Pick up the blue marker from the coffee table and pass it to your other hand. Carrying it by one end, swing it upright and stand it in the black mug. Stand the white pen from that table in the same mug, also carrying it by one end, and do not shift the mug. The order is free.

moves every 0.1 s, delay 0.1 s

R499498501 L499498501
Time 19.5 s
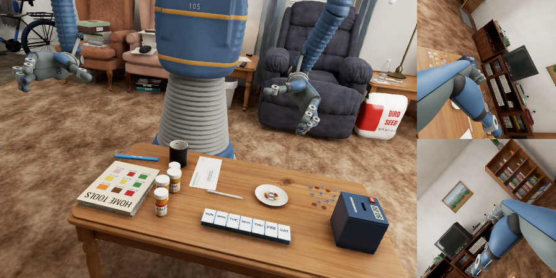C528 R381570477566510425428482433154t526483696i537667699m507668700r478668694e358472568 L578585488425511435435468569154t526517696i537333699m507332700r478331694e622472536

Ri499500500m500497500
Ri496500500m500469498r500484502
Ri493500499m501431477r500434490 L500498501
Ri492500499m503416440r502407454
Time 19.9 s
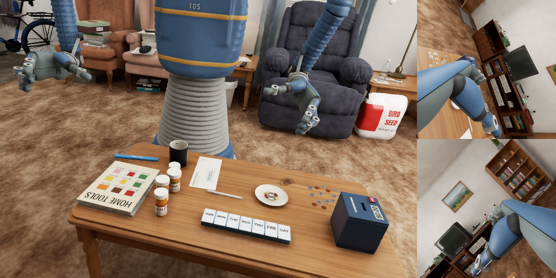C528 R381570477566510426428482433147t526483696i534667698m507646698r478656695e358472568 L578585488425511435435467569154t526517696i537333699m507332700r478331694e622472536

R500499501i494501499m503441434r504423417
Rm503476455r504467428
Ri499500500m501494483
Rm500498490
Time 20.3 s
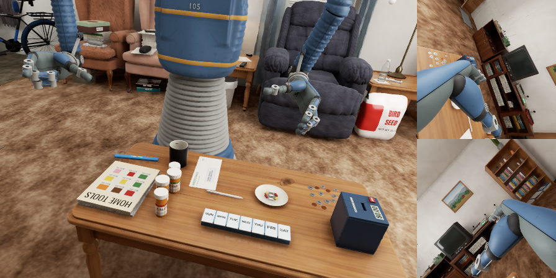C528 R381570477566510426428482433111t527482696i527668697m511571628r482564611e358472568 L578585488425511435435467569154t526517696i537333699m507332700r478331694e622472536

Rm500500493r500500498
Li499500500m500503500
Li496500500m500531498r500517502
Li493500499m501569477r500566490
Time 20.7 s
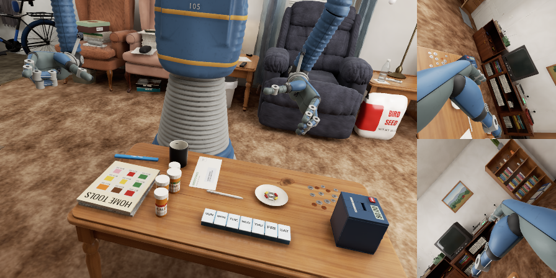C528 R382570477566510425428482433111t526482696i527667697m511570620r482565607e358472568 L578585488425511435435467569154t526517696i536333698m507335700r478332694e622472536

Li492500499m503584440r502593454
Li494499499m503559434r504576417
Lm502524455r504533429
Li499500500m501506483
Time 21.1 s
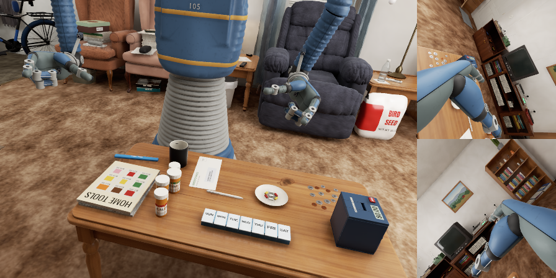C528 R382570477566510426428482433111t526482696i527667697m511570620r482565607e358472568 L578585488425511435435467569112t526517696i527332697m510428635r481435627e622472536

Lm501502490r500500490
Rt500501500i500499500 Lt500499500i500501500m500500493
Rt500509502i499491503 L497501498500502497500t500491502i500509503
Rt500514502i500487502 L493506492500506494500t500486502i500514502
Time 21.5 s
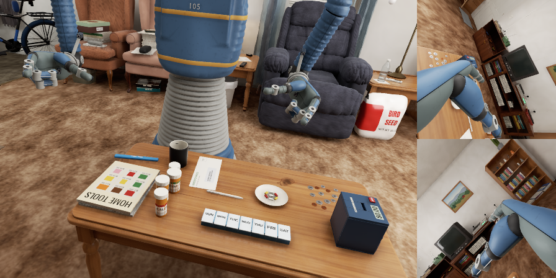C528 R382570477566510426428482433110t527483696i527666698m511570620r482565607e358472568 L578585488425512435435468569109t527517696i527334698m510430621r481436607e622472536

Rt500514501i500483501 L489511485499510490500t500487501i499517501
Rt500508500i500488500 L485515480499513487500t500492500i499511499
Ri500489500 L483517478500514484500i500511500
Ri500487500 L482518477500514483500i500513500
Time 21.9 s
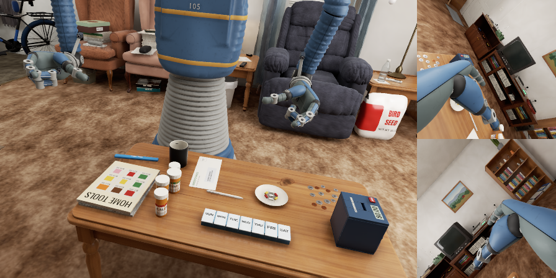C528 R382570477566510425428482433083t527500701i527647700m511570620r482565607e358472568 L574590483419520445441476577083t527501701i526353699m510430620r481436607e617472533

Rt500504498i500488500 L482518477500514483500t500496498i500513500
Rt500510500i500489500 L482518477500514483500t500489500i500512500
Rt500512500i500488500 L481517476500514483500t500488500i500513499
Rt500512500i500488495 L480517476500514482500t500488500i501512493
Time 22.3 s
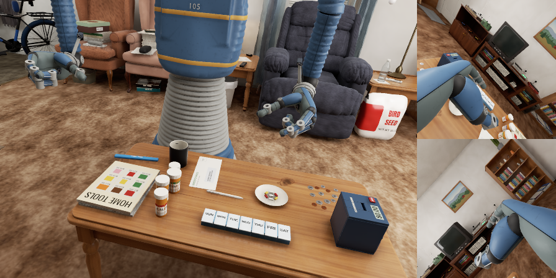C528 R382570477566510425428482434069t527506698i527631700m511570620r482565607e358472568 L567599476416536460453487588068t527494698i526370700m510430620r481436607e605471527

Rt500511500i502488488 L480517476500514482500t500489500i502512486e456498485
Rt500511500i504488480 L480518477500514482500t500489500i504512481
Rt500511500i503490485 L480518476500514483500t500489500i503510487
Rt500510495i501497492 L480518477500514483500t500490495i502510494
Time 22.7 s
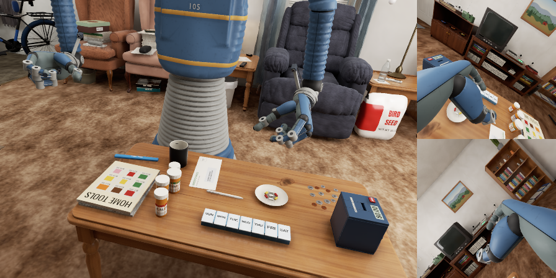C528 R381570477566510425427482434045t527520698i530612682m511570620r482565607e358472568 L560607468419553476469495595045t527480698i530388681m510430620r481436607e592471523

Rt501510489i500498498 L480518477499514483500t501489489i501508499
Rt502511483i500497499 L480518477499513482500t502489483
Rt502512483i500497500 L479518477499513482500t502489483
Rt501509492i500499500 L478518477499514482500t501490489
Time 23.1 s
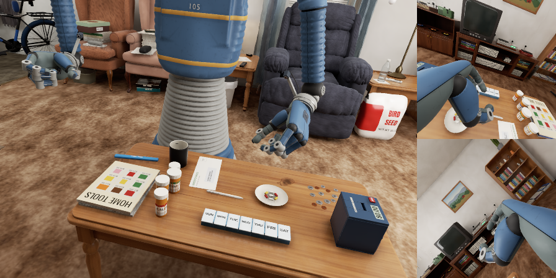C528 R381570477566510425428482434028t529536684i531608678m511570620r482565607e358472568 L554615460427568491488500599024t529464684i532397679m510430620r481436607e579473520

Rt500502503i501495499m500500497r500500498 L478519477499514482500t501492495
Rt500496502i500499500m500500499r499500500 L478519477499514483500t500493499
Rt500500496 L478523478498514483500t500504502i500503499m500500499r500500499
Rt500503494r500500501 L478528478498514483500t500497500i500501500
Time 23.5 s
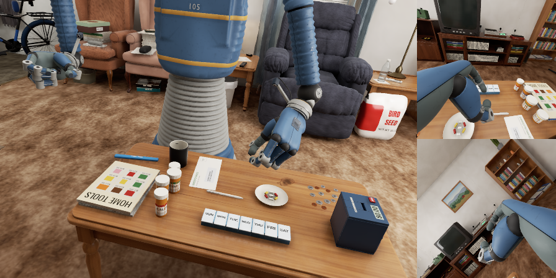C528 R381570477566510425428482434024t529538681i531606678m511570618r481565606e358472568 L546623452442581503507501600014t529454676i532397679m510430620r481436607e566475518

Rm500500501 L479536482498511485500
Rt500502499 L482543488498507489500m500500501
Rt500502500 L487545495498503493500
L492542499
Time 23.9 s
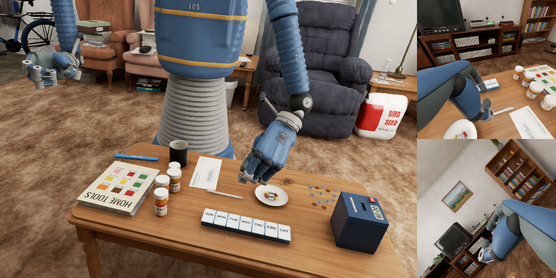C528 R381570477566510425427482434021t529542676i531607678m511570620r482565607e358472568 L540638446457590511522499598012t529452676i532398679m510430619r481436606e555486519

L495534501
L497526502498499499500
L499517502
hold
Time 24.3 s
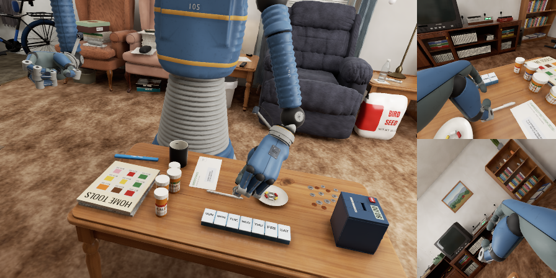C528 R381570477566510425428482434020t529543676i531607678m511570620r482565607e358472568 L538650446459590510523499597012t530452676i532398679m510431620r481436606e555499521

hold
hold
hold
hold
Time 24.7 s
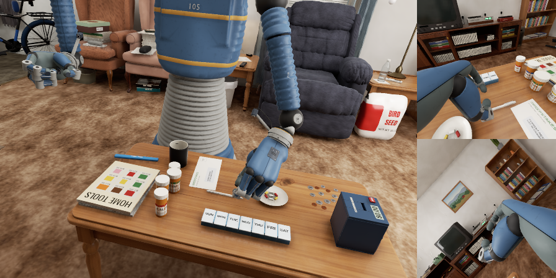C528 R381570477566510426428482433020t529543676i531607678m511570620r482565607e358472568 L538651446459591509522500597012t530452676i532398679m510431620r481436606e555501521

hold
R501497502 L500497502
hold
L500497502
hold
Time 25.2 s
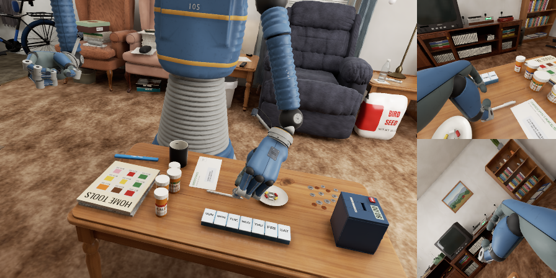C528 R381570478566510425428482433020t529543676i531607678m511570620r482565607e357472568 L538651446459591509522500598012t530452676i532398679m510431620r481436606e555500521

hold
L500499501
L500501501
L500502501
L500503501
L500504501
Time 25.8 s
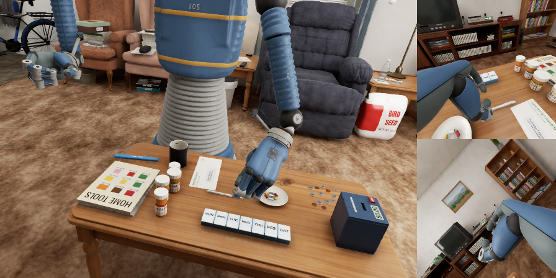C528 R381570478566510425428482433020t529543676i531607678m511570620r482565607e357472568 L538652446459591509522500597012t530452676i532398679m510431620r481436606e555501521

L501505502
L501505502
L500505501
L500505501
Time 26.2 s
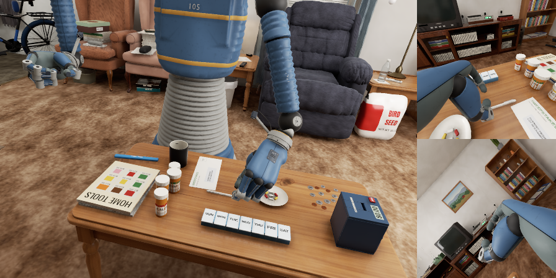C528 R381570478566510425428482433020t529543676i531607678m511570620r482565607e357472568 L538654446459591509522500597012t530452676i532398679m510431620r481436606e555504522

L500505501
L501505501
L500505501
L500505501
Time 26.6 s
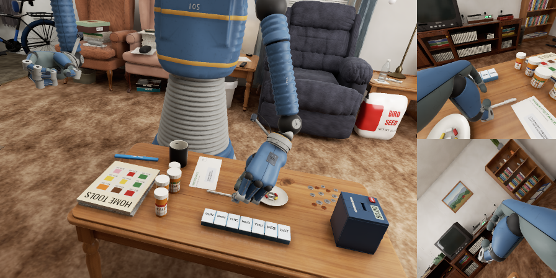C528 R381570478566510425428482433020t529543676i531607678m511570620r482565607e357472568 L538657446459591509522500597012t530452676i532398679m510431620r481436606e556506522

L500505501
L500504501
L501504502
L500504502
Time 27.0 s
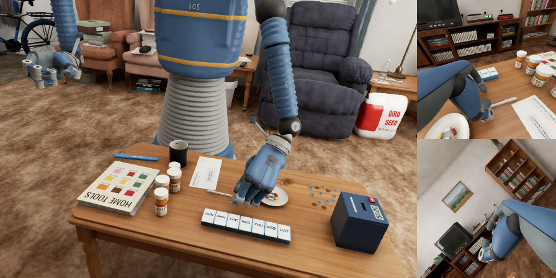C528 R381570478566510425428482433020t529543676i531607678m511570620r482565607e357472568 L538659446459591509522500597012t530452676i532398679m510431620r481436606e556509523

L500504501
L500503501
L501503501
L501504502
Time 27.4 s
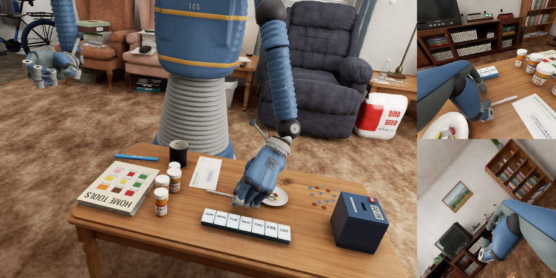C528 R381570478566510426428482433020t529543676i531607678m511570620r482565607e357472568 L538661446459591509522500597012t530452676i532398679m510431620r481436606e557511524

L500504501
L500504501
L500503501
L500504502
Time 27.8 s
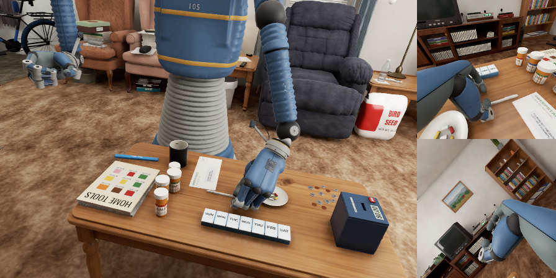C528 R381570478566510426428482433020t529543676i531607678m511570620r482565607e357472568 L538663446459591509522500597012t530452676i532398679m510431620r481436606e557514525

L500497502
hold
hold
L500498501
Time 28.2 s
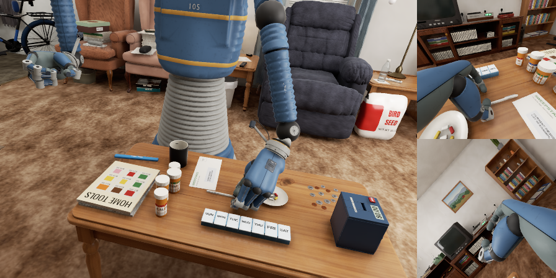C528 R381570478566510426428482433020t529543676i531607678m511570620r482565607e357472568 L538663446459591509522500598011t530452676i532398679m510431620r481436606e557514525

L500498501
hold
Lt500497500i501505500
hold
Li500505500
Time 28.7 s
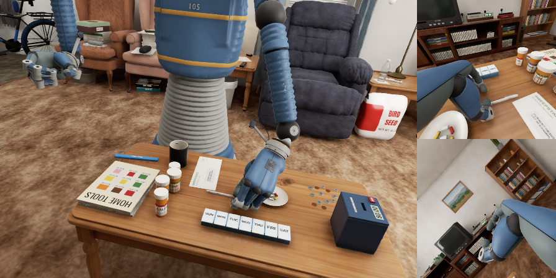C528 R381570478566510425428482433020t529543676i531607678m511570620r482565607e357472568 L538663446459591509522500598009t530450676i532401679m510430620r481436606e557514525

Lt500497500i500505500
Li500505500
Lt500497500i501505500
Lt500497500i501506500
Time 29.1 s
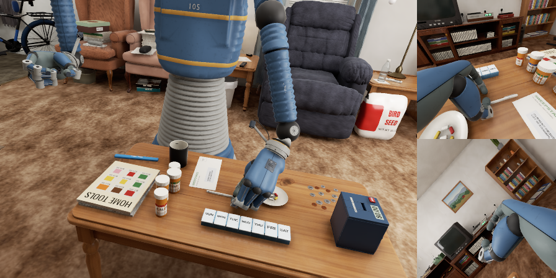C528 R381570478566510426428482433020t529543676i531607678m511570620r482565607e357472568 L538663446459591509522500598003t530447676i533406679m510430620r481436606e557514525

Lt499496500i500506500
Lt499496500i500506499
Lt499496500i500505499
Lt500496500
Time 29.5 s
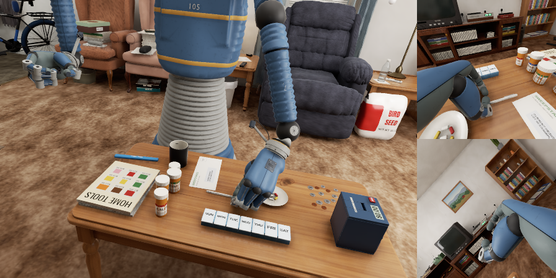C528 R381570478566510425428482433020t529543676i531607678m511570620r482565607e357472568 L538663446459591509522500598000t529442676i533413679m510431620r481436606e557514525

Lt500496500i500502500
Lt500496500
Lt500496500
Lt500501500
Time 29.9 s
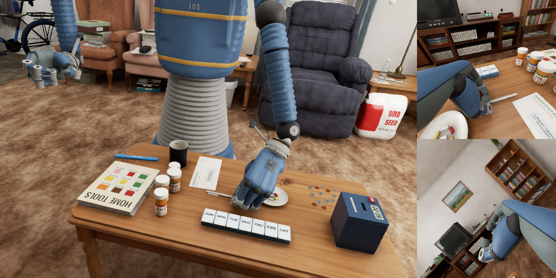C528 R381570478566510425428482433020t529543676i531607678m511570620r482565607e357472568 L538663446459591509522500598000t530438676i533414679m510430620r481436606e557514525

Lt500499499i500503499m500500498r500500498
Lm500500495r500499496
Lt500497499i501504498m500501495r500500495
L500497502t500498499i501502499m500500496r500500496
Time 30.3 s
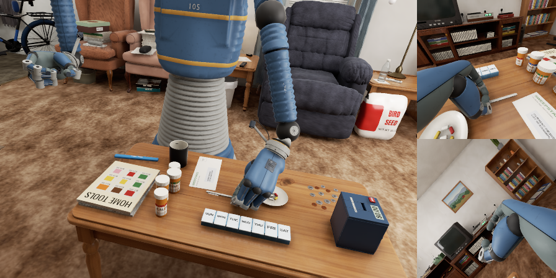C528 R381570478566510426428482433020t529543676i531607678m511570620r482565607e357472568 L538663446459591509522500598000t529438676i534416679m510430616r481435603e557514525

L500493502t500502500i500497500m500500499r500500499
L501487503t500508500i499489500m500500503r500500503
L502484504t500513501i498484500m500500504r500500506
L503485507t500511501i498486500m500500504
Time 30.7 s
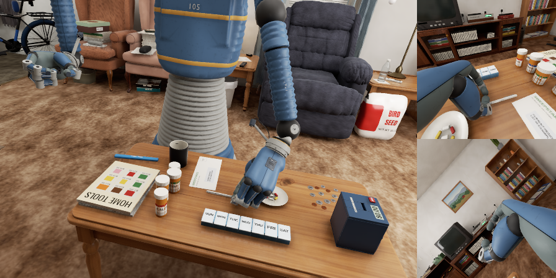C528 R381570478566510426428482433020t529543676i531607678m511570620r482565607e357472568 L538661446459591508522501598000t529443676i533409678m511431616r481435603e557512524

L504490510501501501500t500507500m500499503
L505494511
L505498510
L504499508
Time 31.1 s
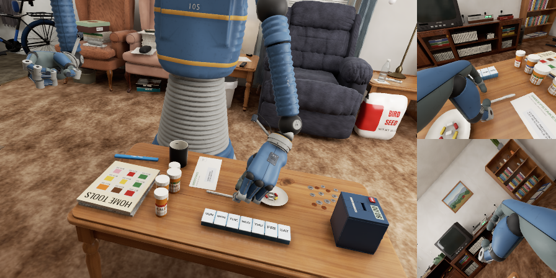C528 R381570478566510426428482433020t529543676i531607678m511570620r482565607e357472568 L539658450459591509522500598012t529452676i532398679m511430620r481435606e557507522

L502499506
hold
hold
hold
